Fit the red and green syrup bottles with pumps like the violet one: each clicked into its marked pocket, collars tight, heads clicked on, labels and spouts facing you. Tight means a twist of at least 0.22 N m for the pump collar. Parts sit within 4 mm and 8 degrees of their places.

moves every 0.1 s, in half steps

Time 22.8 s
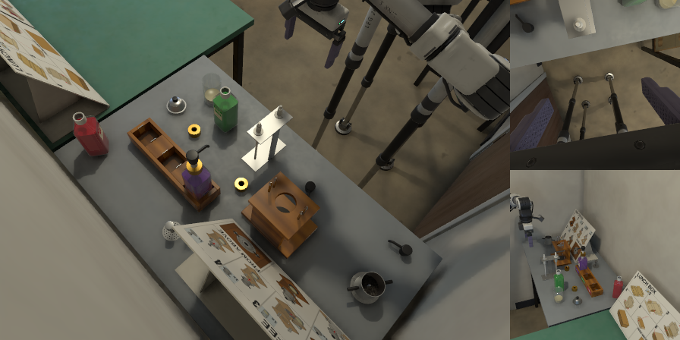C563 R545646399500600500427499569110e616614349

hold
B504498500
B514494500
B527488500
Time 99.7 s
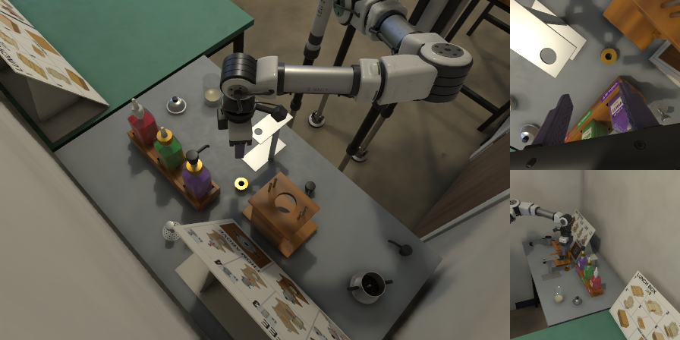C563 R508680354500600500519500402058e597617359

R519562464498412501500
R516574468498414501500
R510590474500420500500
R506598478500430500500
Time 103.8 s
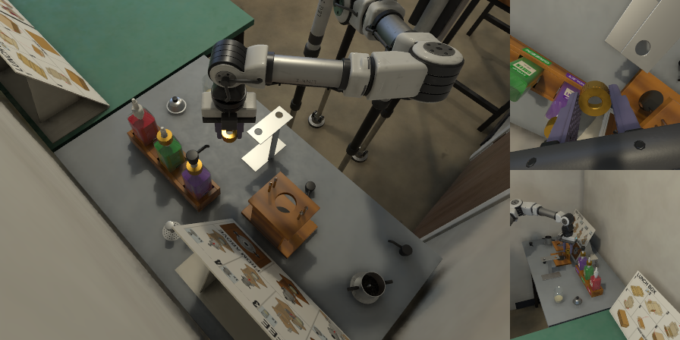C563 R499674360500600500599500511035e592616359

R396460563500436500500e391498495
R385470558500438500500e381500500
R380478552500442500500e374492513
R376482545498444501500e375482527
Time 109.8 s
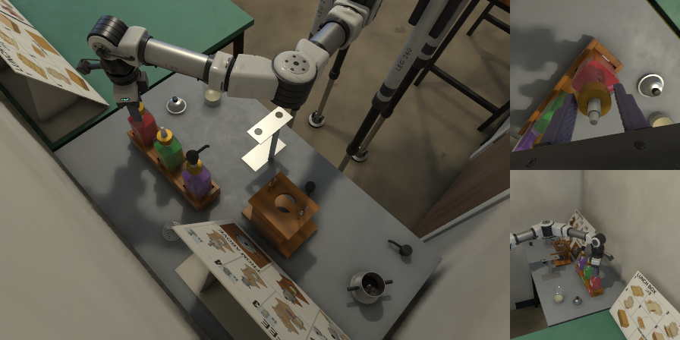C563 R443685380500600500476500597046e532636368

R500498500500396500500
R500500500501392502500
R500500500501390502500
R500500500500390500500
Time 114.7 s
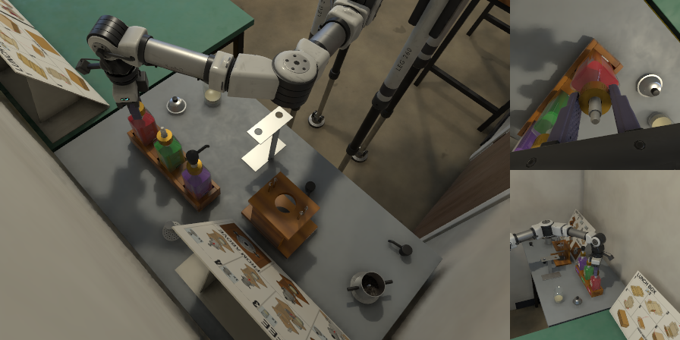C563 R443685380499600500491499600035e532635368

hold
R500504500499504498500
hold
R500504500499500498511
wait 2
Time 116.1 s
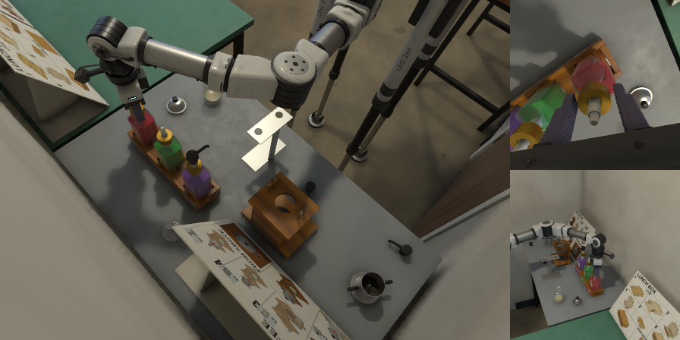C563 R443685380500600500449500586046e532636368

R500498500498392501500
R500500500501390502500
R500500500501390502500
R502500499500390500500
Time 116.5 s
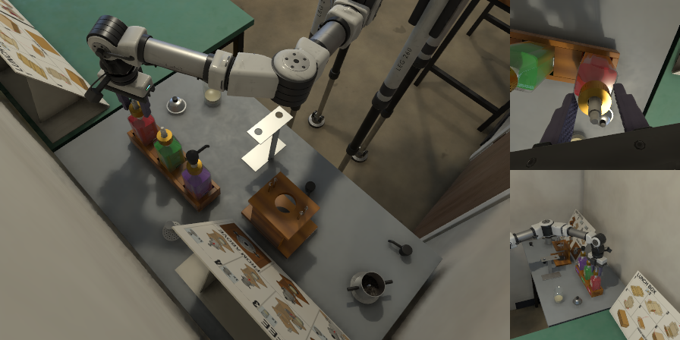C563 R443685380500600500403500526046e532634368

R500498500500390500500
R500498500501390502500
R500498500499392503500
R500500500498392501500
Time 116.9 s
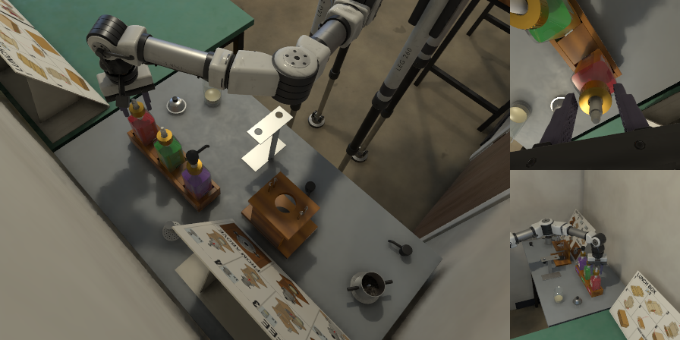C563 R443685380500600500413500451046e532633368

R500500500500390500500
R500500500501390502500
R500500500501390502500
R500500500500392500500
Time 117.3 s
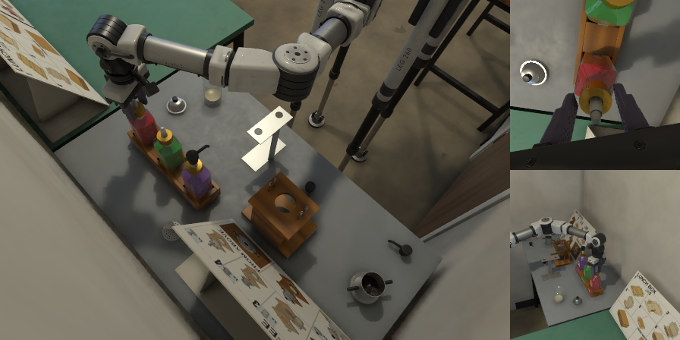C563 R443685380500600500473500404046e532631368

R500500500500392500500e498500501
R500500500498390501500
R500500500499390503500
R500500500501398502500
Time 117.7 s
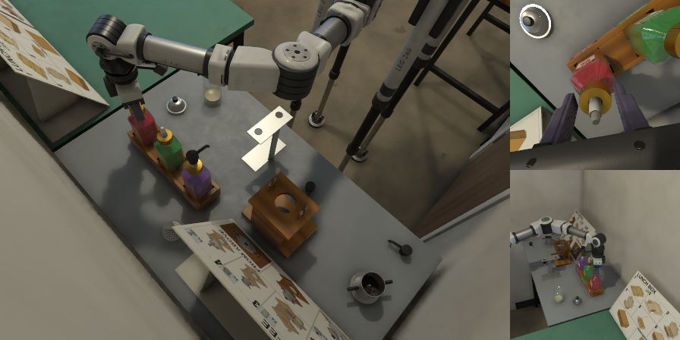C563 R443685380500600500549500413046e532630368

R502500499500434500500
R500500500500474500500
R500500500500496500500
R500500500500500500460
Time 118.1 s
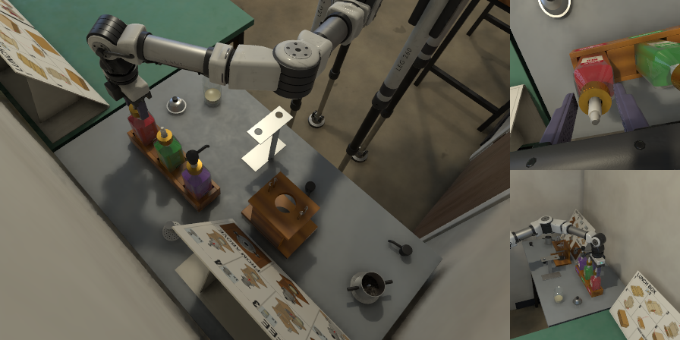C563 R443685380500600500572500431046e532629368

R500500500500500500460
R500500500500500500460
hold
hold
R500500500500500500464
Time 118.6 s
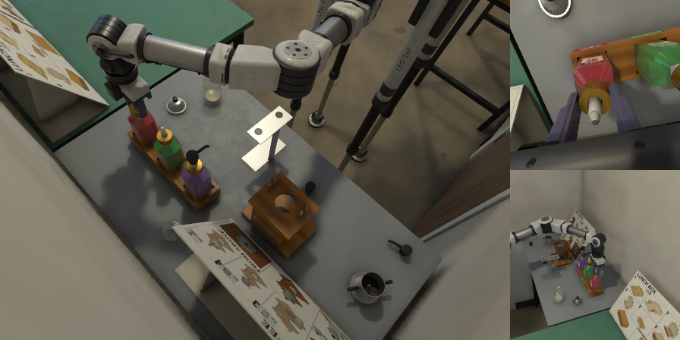C563 R443685380500600500572500431035e532629368

R500500500500508500500
R500500500500544500500
R500500500500584500500
R500502500499604498500
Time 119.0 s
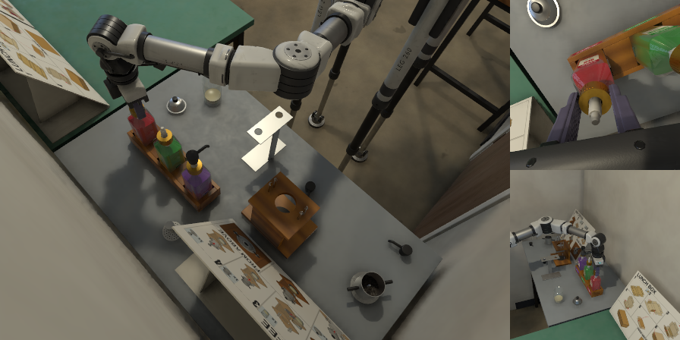C563 R443685380500600500549500413035e533630368

R500502500499608498500
R500502500499610498500
R500502500499610498500
R500502500499610498500
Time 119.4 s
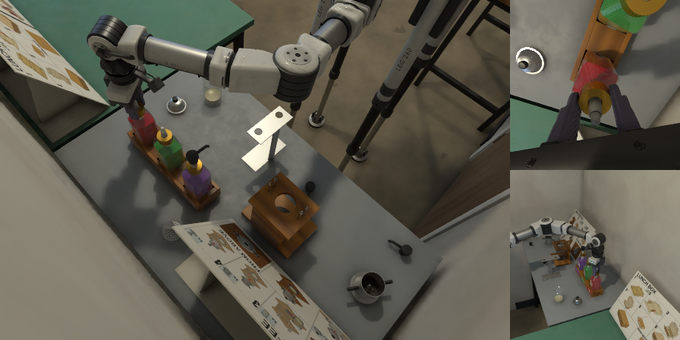C563 R443685380500600500474500404035e532632368

R498502501499610498500
R499502503499610498500
R499502503499610498500
R501504502499610498500
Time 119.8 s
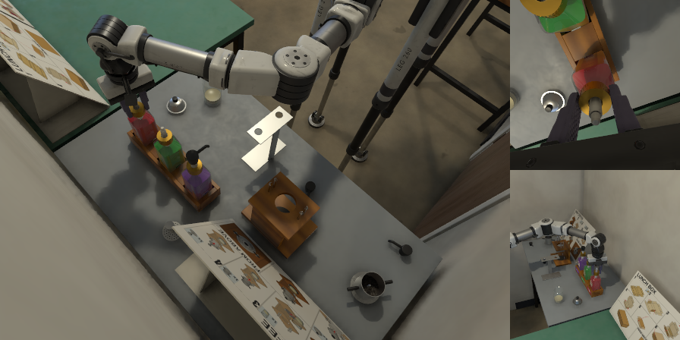C563 R443685380500600499413500450035e532633368

R500504500502610499500
R500504500502608499500
R501504502501608497500
R501504502499610498500
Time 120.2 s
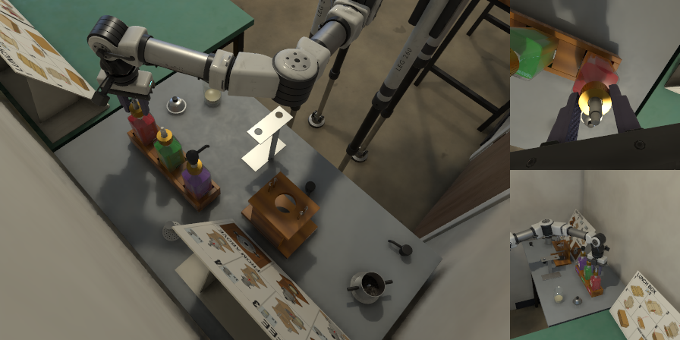C563 R443685380499600500403499525035e532634368

R501504502499610498500
R500506500501610497500
R500506500500610496500
R501506502499612498500
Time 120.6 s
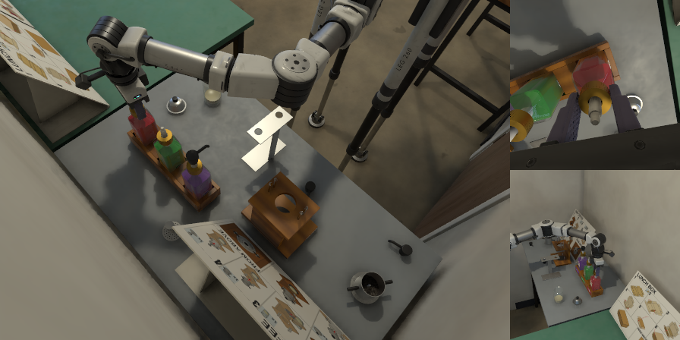C563 R443685380500600500448500585036e532635368

R501506502499606498500
R500504500499568498500
R500504500499530498500
hold
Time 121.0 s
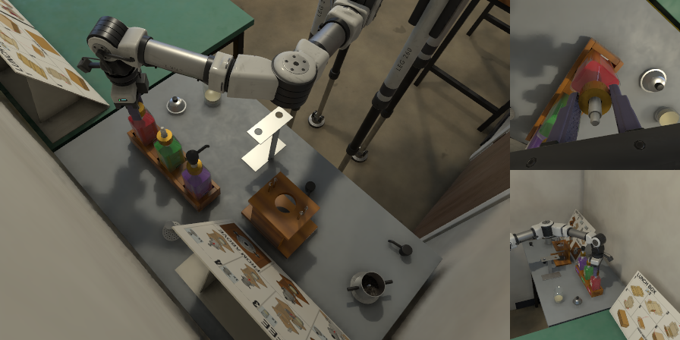C563 R443685380500600500494500600036e532636368

R500504500500504500500
hold
hold
R500504500500502500511
hold
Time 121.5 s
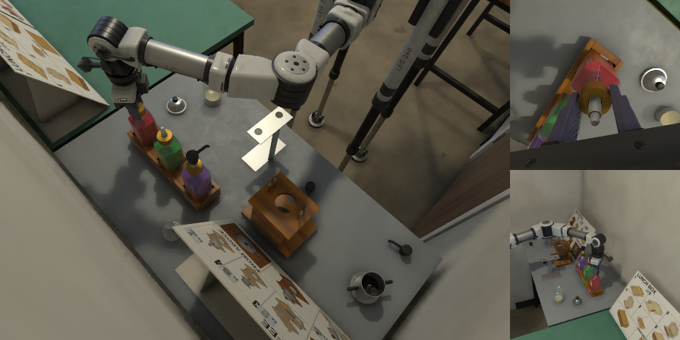C563 R443685380500600500495500600035e532636368

hold
hold
hold
hold
R500474500
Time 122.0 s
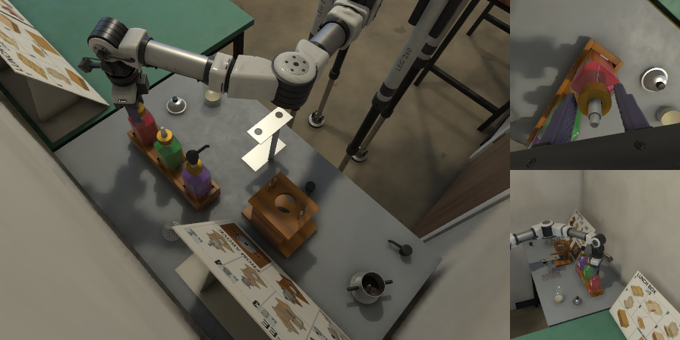C563 R443686380500600500496500600046e532636367

R503452501500500500504
R520440498500494500500
R544448496500488500500
R580460487500478500500e572484464
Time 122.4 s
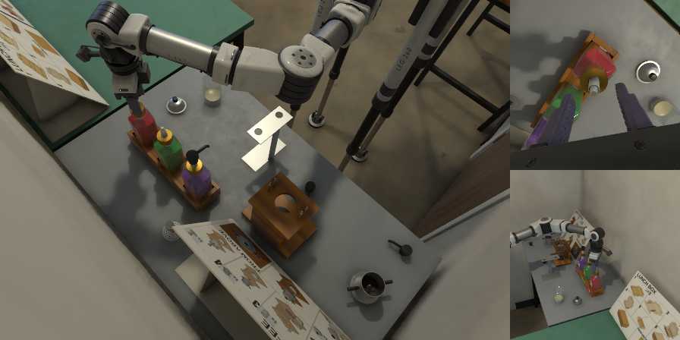C563 R447675380500600500492500600050e535631366

R609472482500468500500e598494454
R627482472500464500500
R629488469502464499500
R628494462502464499500
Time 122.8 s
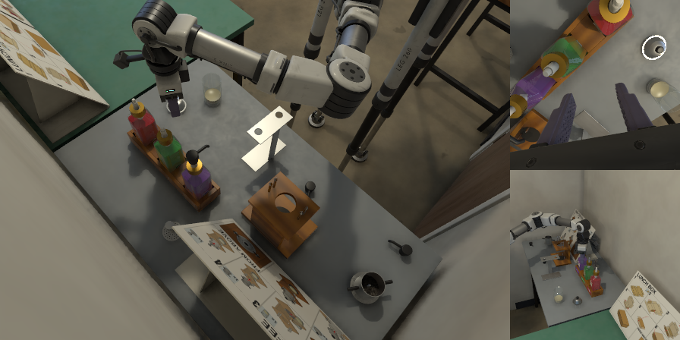C563 R471671374499600499469500595050e558629357

R626496459502462499500e632472486
R626502454501462497500e636466497
R628504453501464497500e634480505
R625510453502464499500
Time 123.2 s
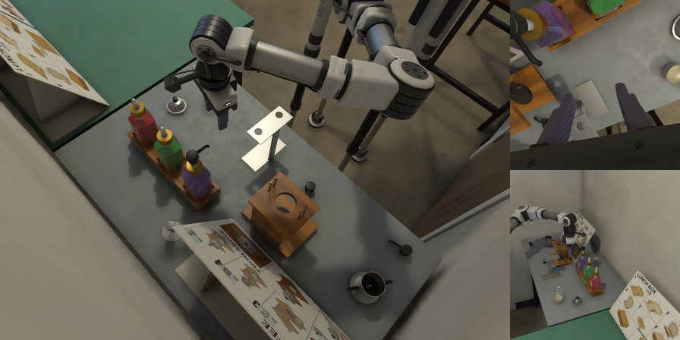C563 R497671366499600499445500584050e586625356

R622516452502462499500
R622526452502462499500
R620534456502464499500
R614548459502464499500
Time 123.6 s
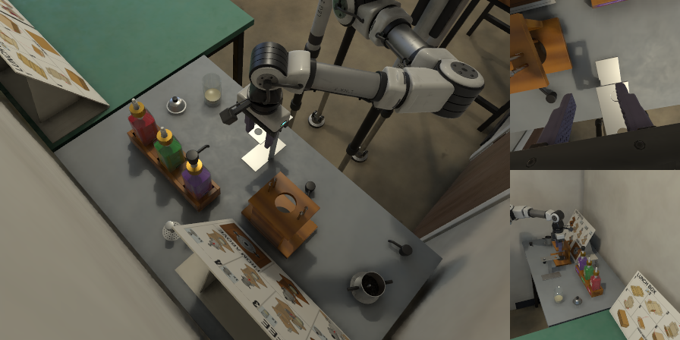C563 R522675356499600500425499566050e612629360

R609560462499464498500
R603574467499466498500
R598582470499468498500
R589592475500472500500
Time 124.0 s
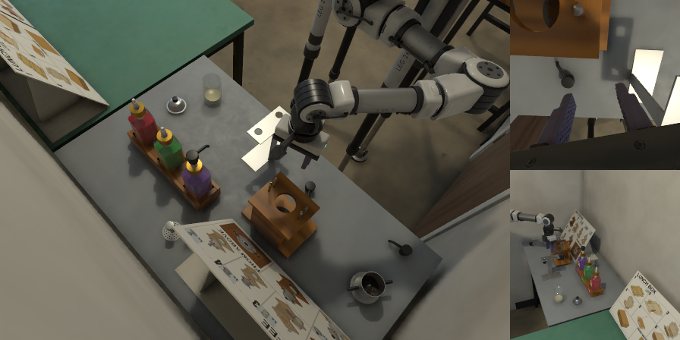C563 R544690349500600500411500546050e631637370

R578594479500478500500
R558578486500486500500
R538554490500492500500
R518528495
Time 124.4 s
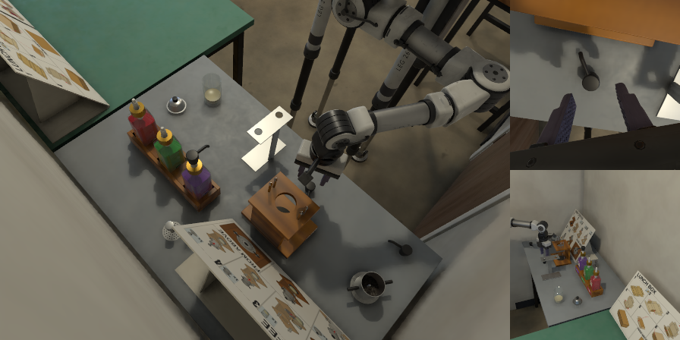C563 R557706345499600500406499535050e641645377

hold
hold
R500500500
R500504500500498500500
R501520502500490500500
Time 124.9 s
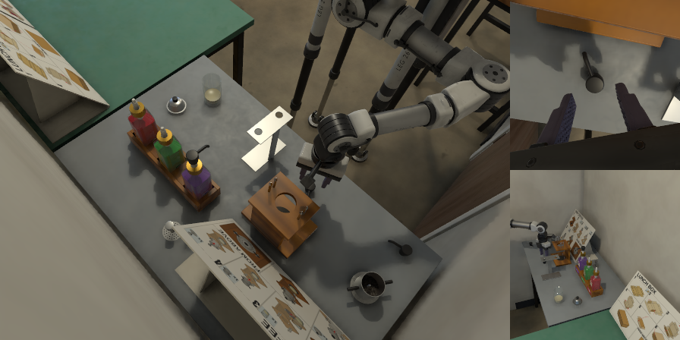C563 R558708345500600500406500534050e642646377

R501538502500484500500
R501552502500484500500
R501558502500488500500
R501550502
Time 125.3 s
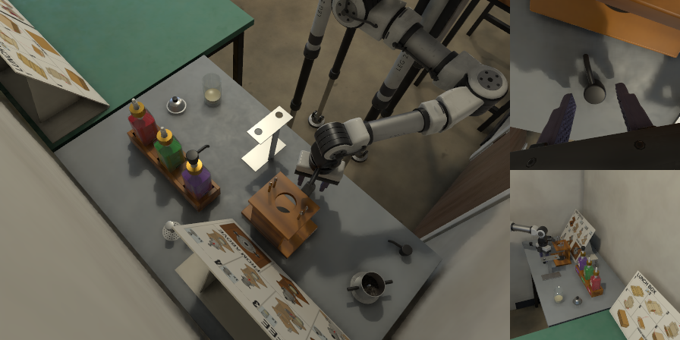C563 R558717345500600500403500525050e642650377

R500536500
R500518500
hold
hold
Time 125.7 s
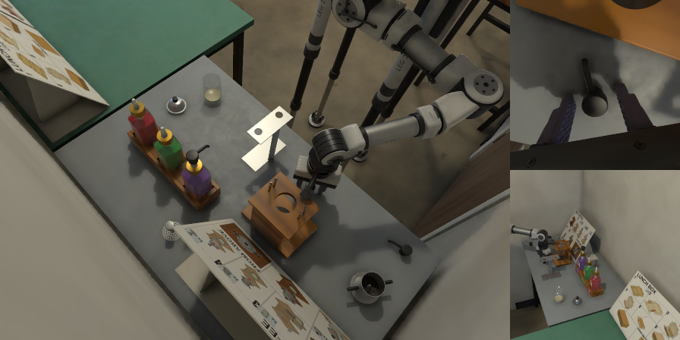C563 R558722345500600500403500524050e641653377

R500500500500500500460
R500500500500500500460
R500500500500500500460
hold
R500500500500500500460
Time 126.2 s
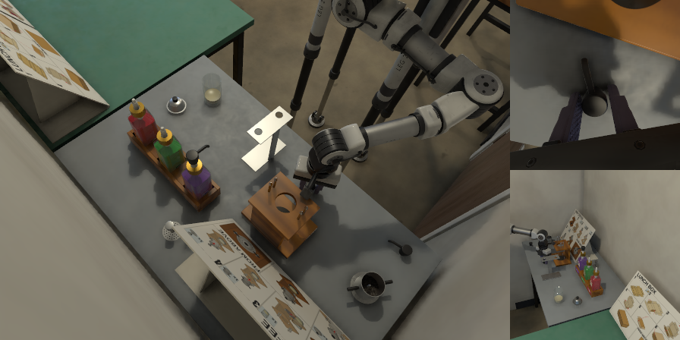C563 R558722345500600500403500524027e641653377

R500500500500500500468
hold
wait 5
R500476500
R500452500e503480501
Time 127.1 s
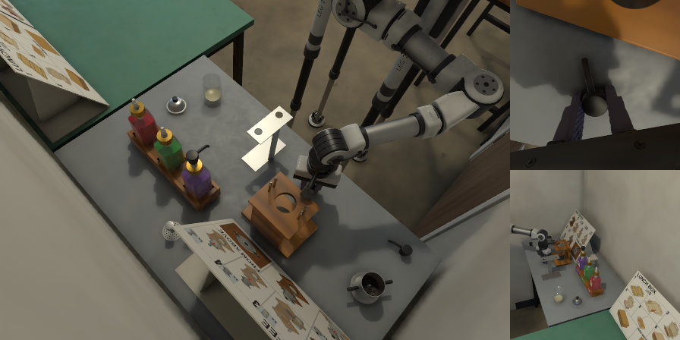C563 R558721345500600500403500524026e642652377

R500434500500498500500e503472501
R495428503502492499500
R481424511502474499500
R462420519500456500500
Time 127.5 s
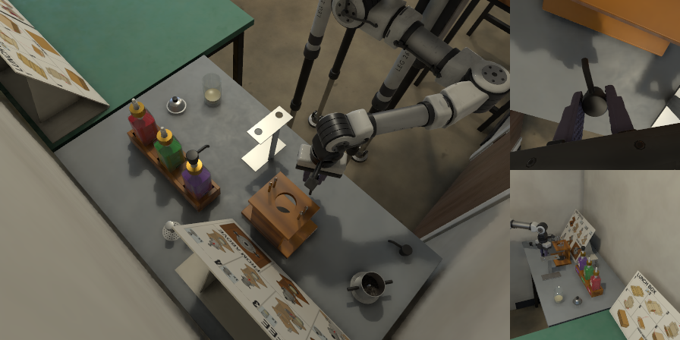C563 R556706346500600500401500516026e641645377

R448424527500438500500
R439428530500430500500
R433434528500424500500
R428438527500424500500
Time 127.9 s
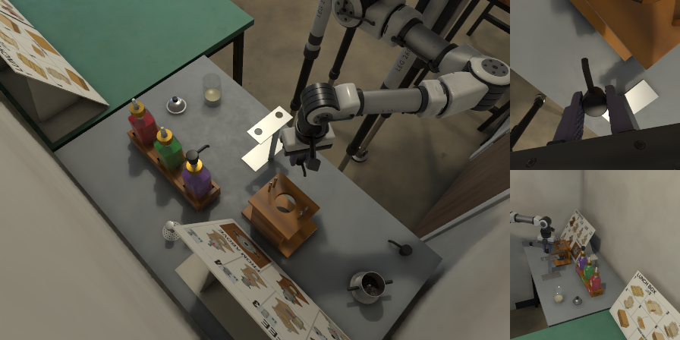C563 R544691352500600500405500469026e632635370

R424442524500424500500
R421444524500424500500
R419448520500422500500
R416452518501422502500
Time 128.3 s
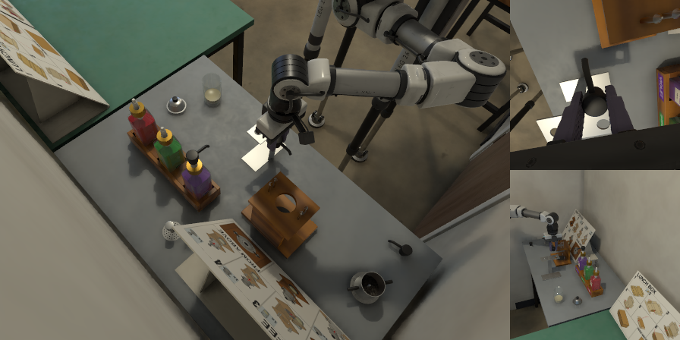C563 R528679357501600500435500424026e617624364

R412458515499424503500
R408460515498424501500
R405464514498424501500e407462486
R403466511498424501500e405490482
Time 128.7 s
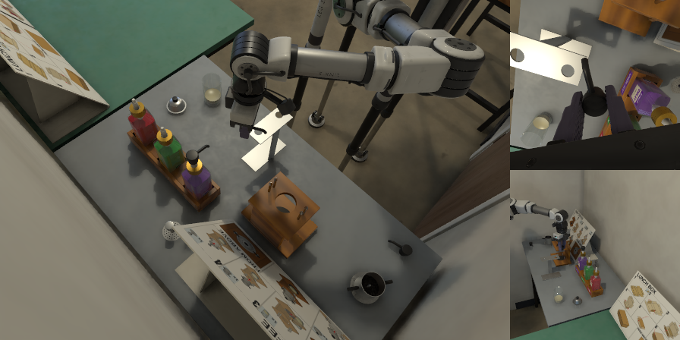C563 R509670360500600500484500401026e599615361

R401472508498426501500e403496486
R399476504498426501500e399490495
R396476503498428501500e395500497
R393478501499430503500e394504502
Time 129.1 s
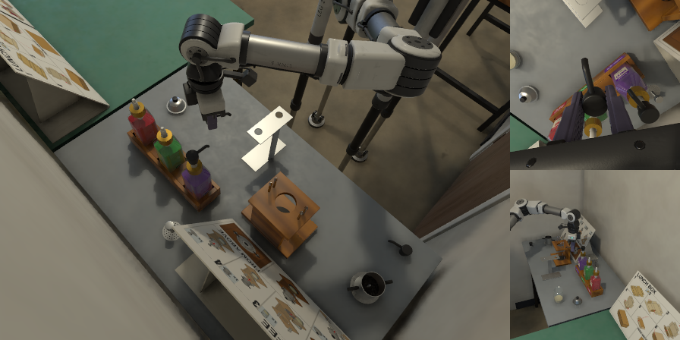C563 R488665362501600500535500407026e578614359

R388484496499436503500
R390486493498444501500
R410490495498460501500
R437492494498478501500
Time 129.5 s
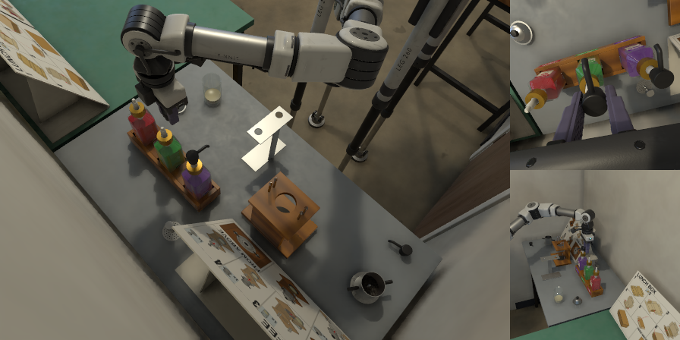C563 R467662361501600501569500427026e556613363

R469496494498490501500
hold
R499500498
hold
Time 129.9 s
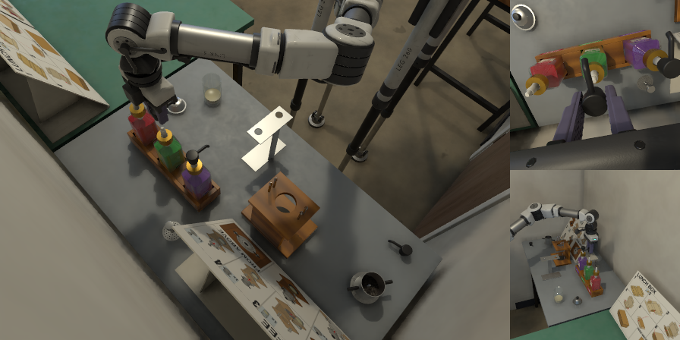C563 R463661360500600500572500431026e552613364

R500504500500502500500
R500522500500506500500
R498540501500510500500
R497546499
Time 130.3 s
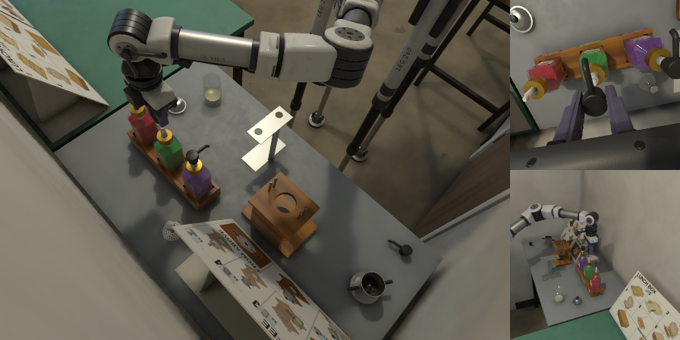C563 R463665360500600500569500428026e552615363

R498540501
R500530500
R500522500
R500514500
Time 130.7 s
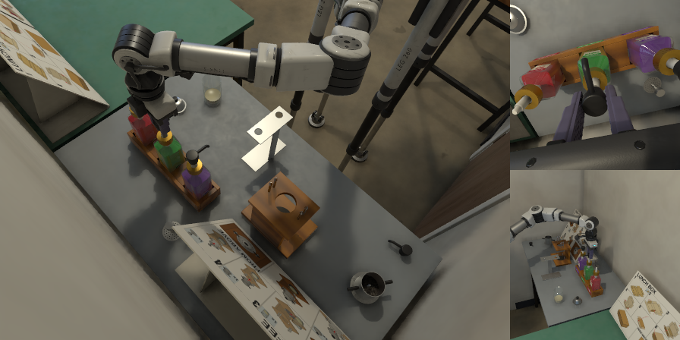C563 R462672360500600500569500427026e552618362

hold
hold
hold
R500508500
R500516500
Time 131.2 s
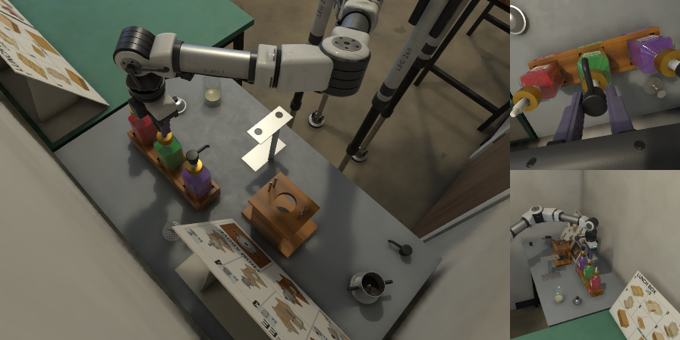C563 R462673360500600500569500427026e552619362

R500522500
R499528498
R497534499
R497532499
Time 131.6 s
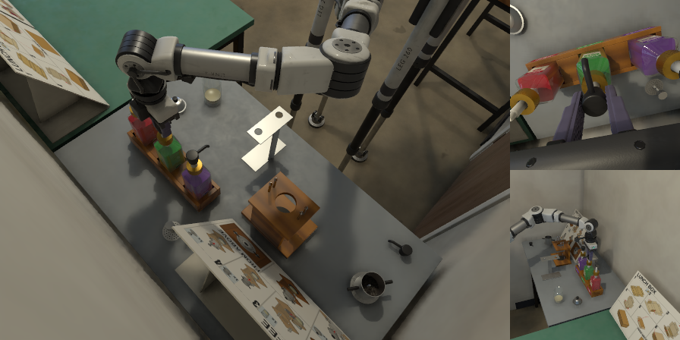C563 R463675360500600500569500427026e552620361

R497532499
R499532498502502499500
hold
hold
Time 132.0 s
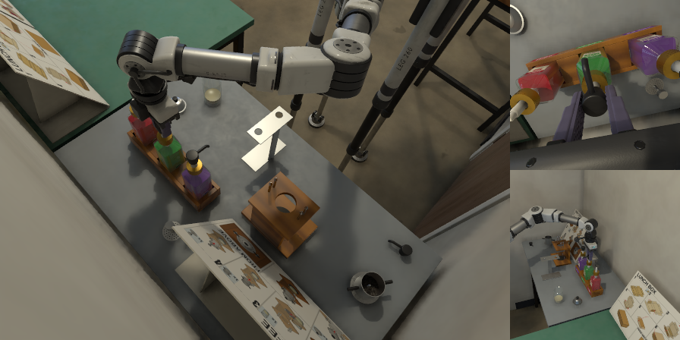C563 R463675360499600500568500427026e552620361

R498522501
R498514501502500499516
R498512501
hold
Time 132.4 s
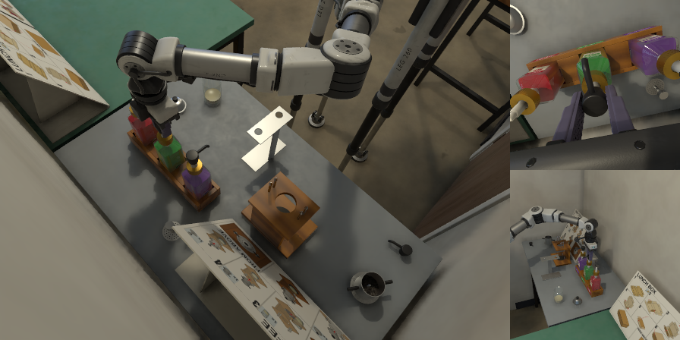C563 R463676360500600500568500427034e553620361

hold
hold
hold
hold
hold
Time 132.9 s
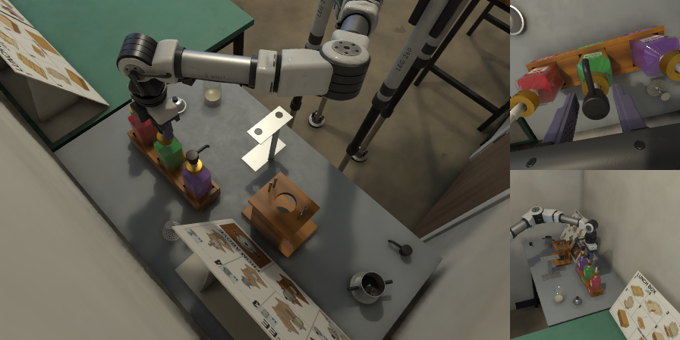C563 R462676361500600500568500427042e552620361

R499476498
R503452498499500498508
R522438494499506498500
R547442490500516500500
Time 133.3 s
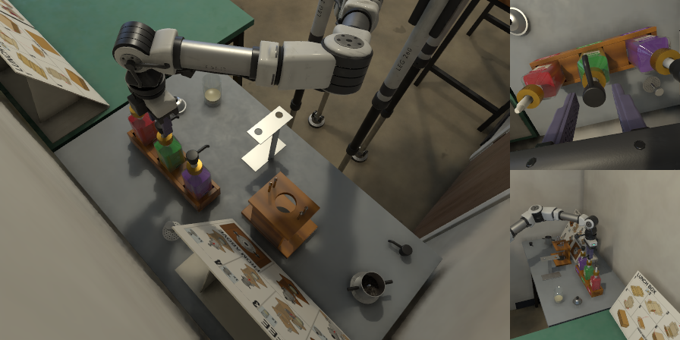C563 R464669360500600500567500426042e553617362

R581452480500526500500
R610464475500534500500
R625480469502538499500
R628492467502540499500
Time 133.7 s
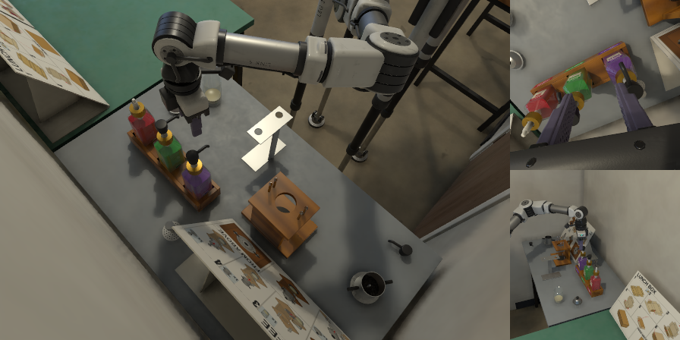C563 R484661355500600500549500413050e574613359

R628504467502538499500
R628510467502538499500
R627518465502538499500e617534508
R625522462501538497500e614540514
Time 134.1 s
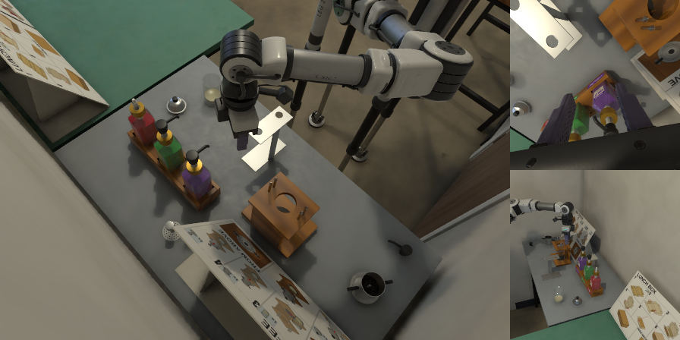C563 R510662348499600500524500403050e599617360

R624528460501536497500
R624530460502536499500
R622534459500534500500
R620538456500534500500
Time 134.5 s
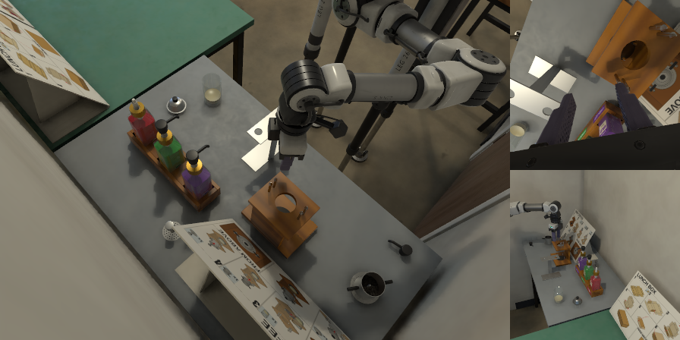C563 R536668340499600500498500400050e621626365

R617542455501534497500
R616544453501536497500e576514549
R615546451500534500500e568506551
R614548450500534500500
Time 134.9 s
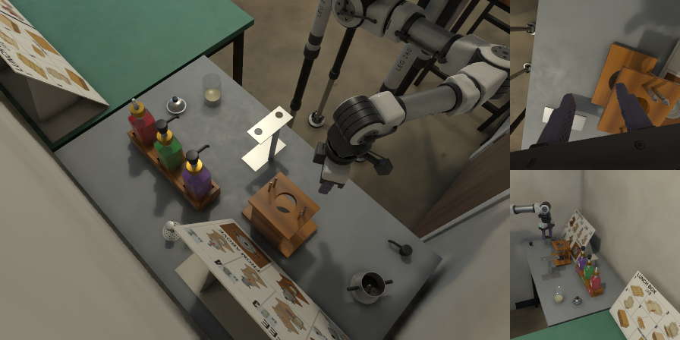C563 R560677330500600500474500404050e637631375

R609552450500534500500
R608554446499532498500
R607556445499532498500
R607556445499532498500
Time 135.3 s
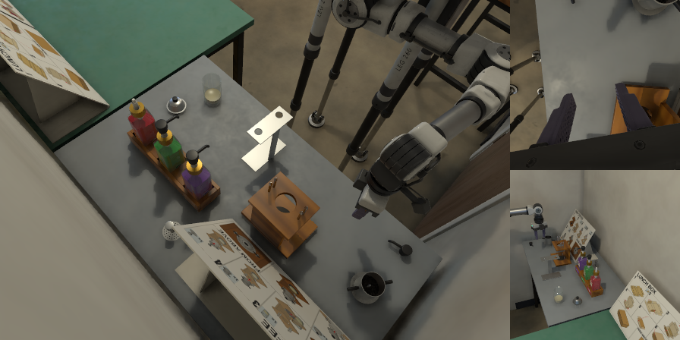C563 R583688319500600500452500412050e646638382

R607558445500530500500
R604558444500526500500
R604556444499522498500
R599554447499520498500
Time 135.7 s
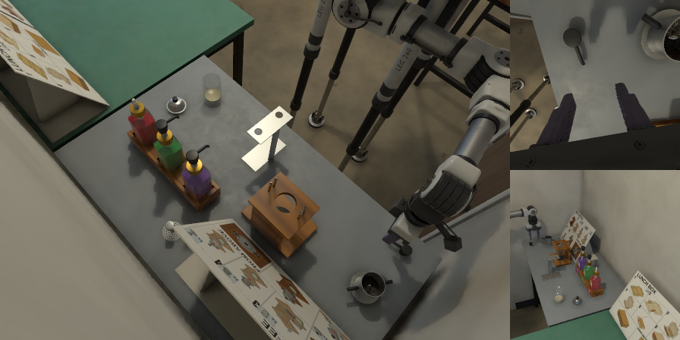C563 R605700308500600500436500423050e650645386

R577544457499514498500
R553532468499508498500
R525516484
hold
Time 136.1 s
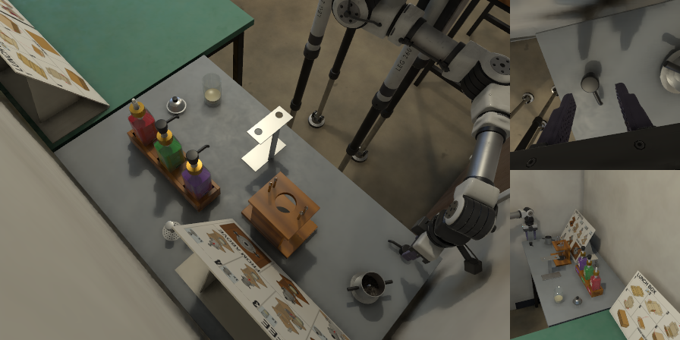C563 R617707301500600500431500428050e649648385

hold
hold
R502518503
R504540507
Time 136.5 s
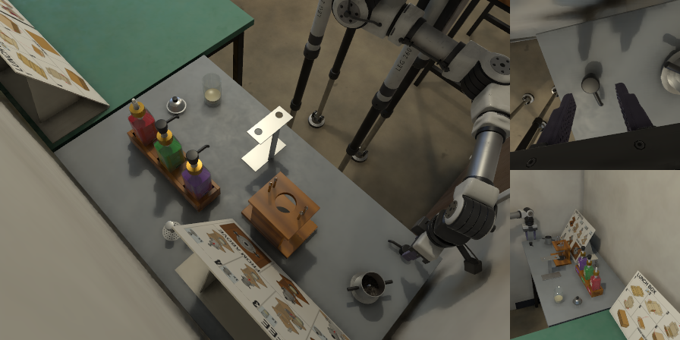C563 R617708302500600500431500428050e650648386

R505556509
R503558505
R502550503500498500500
R500536500
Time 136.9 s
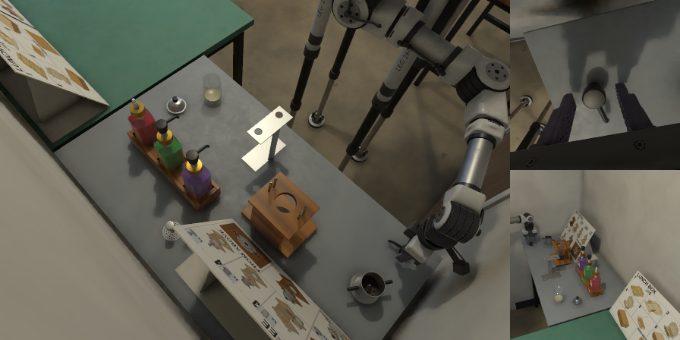C563 R618720303500600500431500427050e650654387

R500518500
hold
R500500500
R500500500500500500460
R500500500500500500460
